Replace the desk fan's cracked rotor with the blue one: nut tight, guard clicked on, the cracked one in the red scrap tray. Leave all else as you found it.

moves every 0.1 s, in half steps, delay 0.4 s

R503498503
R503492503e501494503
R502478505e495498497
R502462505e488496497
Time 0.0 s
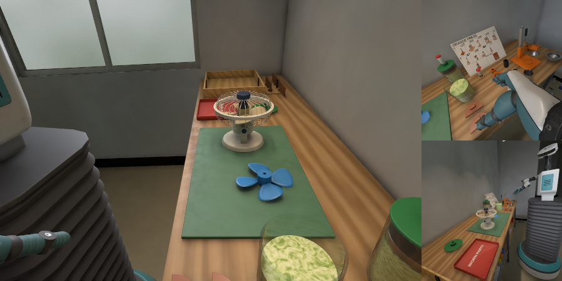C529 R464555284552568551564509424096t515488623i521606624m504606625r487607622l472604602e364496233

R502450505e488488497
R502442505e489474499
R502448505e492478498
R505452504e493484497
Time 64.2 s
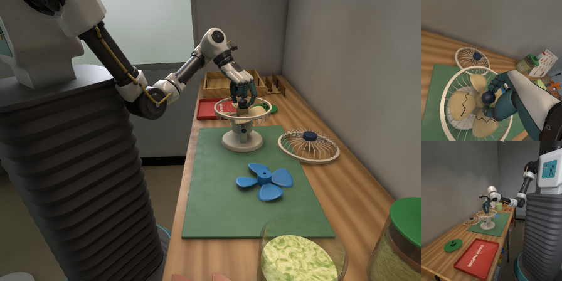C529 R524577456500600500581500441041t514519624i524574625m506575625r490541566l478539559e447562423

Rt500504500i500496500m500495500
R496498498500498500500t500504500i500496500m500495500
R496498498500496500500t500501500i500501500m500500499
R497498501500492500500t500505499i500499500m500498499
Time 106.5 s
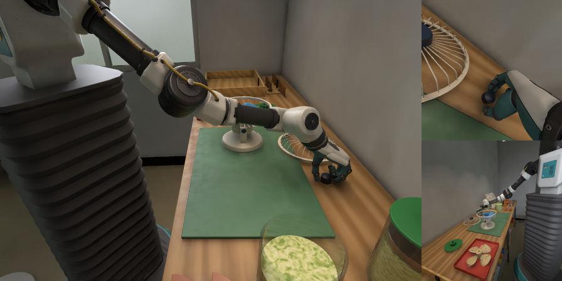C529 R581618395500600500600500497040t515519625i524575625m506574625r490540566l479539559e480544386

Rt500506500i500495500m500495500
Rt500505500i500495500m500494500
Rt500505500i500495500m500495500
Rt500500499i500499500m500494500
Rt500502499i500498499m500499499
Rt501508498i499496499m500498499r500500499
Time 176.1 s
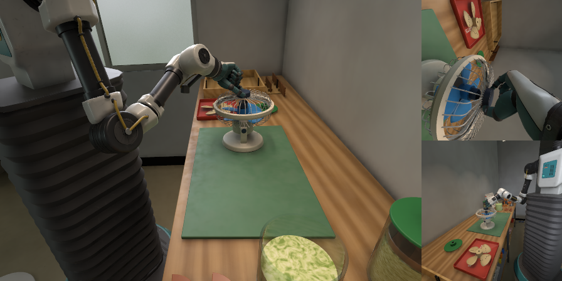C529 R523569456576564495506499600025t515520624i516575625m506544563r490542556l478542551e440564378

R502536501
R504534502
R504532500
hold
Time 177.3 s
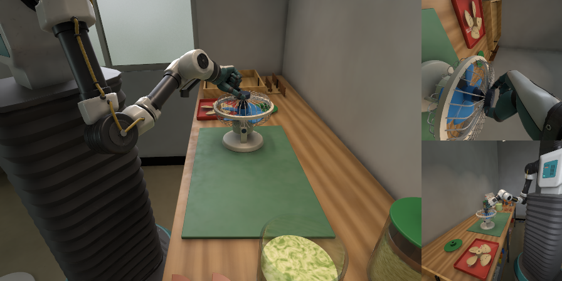C529 R523571456577564496507498600025t512519624i515574625m506544563r490542556l478542551e438564378

R499494502
hold
hold
R499496502t500515497i501486497
R499498502t500499500i500499500
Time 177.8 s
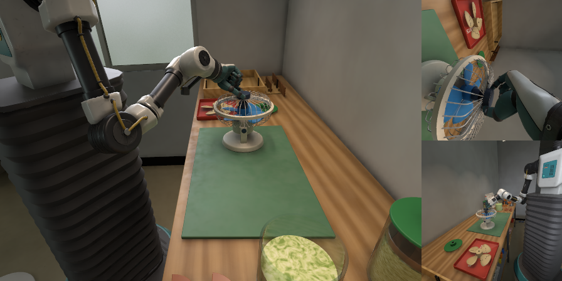C529 R523570456576565496506499600025t515519624i516574625m506544563r490543556l478542551e439564377

Rt500498500i500502500
R497496501t500496500i500504500
R487484500500498500500t500489500i500510500m500499503r500499502l500499501
R472468503t500483500i499518500m500500506r500498504l501497503
R455460506t500487500i499512500m500500506r500499503l501498505
R444458507m500500506r500499506
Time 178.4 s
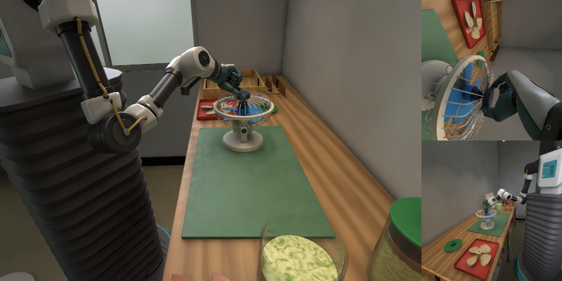C529 R523570456576564496506499600028t515517624i516576625m506544563r490543556l478542551e439564378

R442470506498502499500t501499500m500500505l500500502
R451484506m500500504r500499505l500500502
R470492504r500500502
R490496502r500500502l501500502
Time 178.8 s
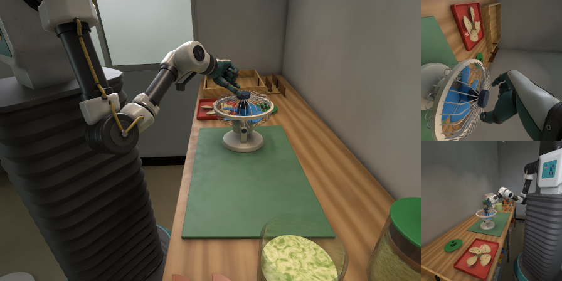C529 R518565456577564496505499600051t514503624i516592626m506544568r490541559l479539554e435565380

Rm500500501
Rl500500502
Rl500500502
hold
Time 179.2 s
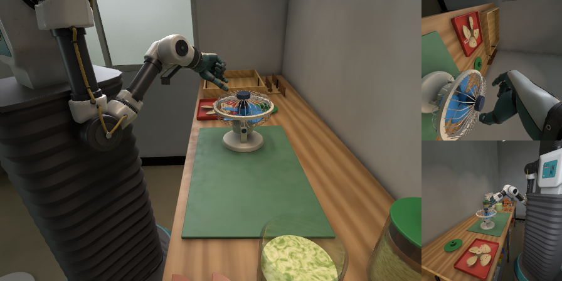C529 R508561457577564495506500600052t515501624i515592625m506544573r490540565l478539557e422568390

hold
R496498505
hold
hold
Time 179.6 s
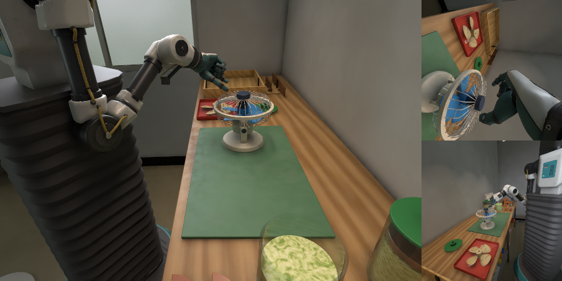C529 R509561457577564495506500600051t515501624i515592625m506544574r490540566l478539559e422568391

hold
hold
hold
hold
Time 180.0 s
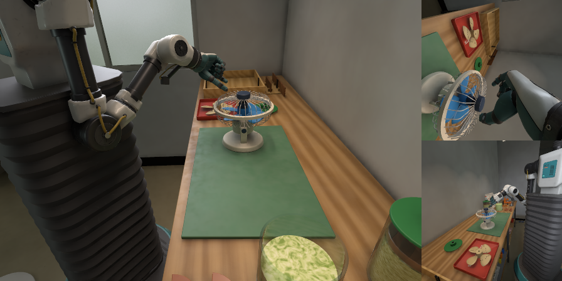C529 R508561457577564495506500600051t515502624i515592625m506544574r490540566l478539560e421568391

hold
hold
hold
hold
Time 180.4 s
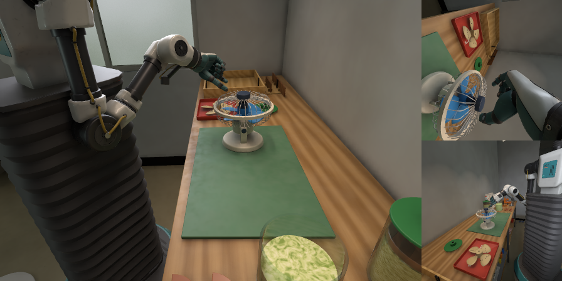C529 R508561457577564495506500600051t515501624i515592625m506544574r490540566l478539560e421568391

hold
hold
hold
hold
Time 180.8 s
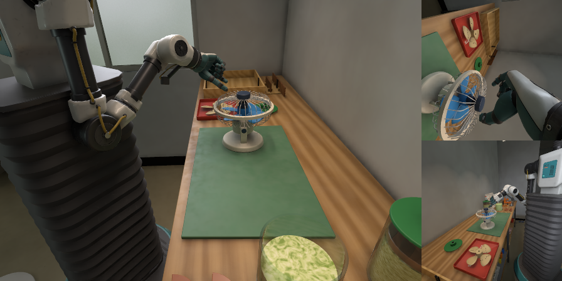C529 R508561457577564495506500600051t515501624i515592625m506544574r490540566l478539560e421568391

done
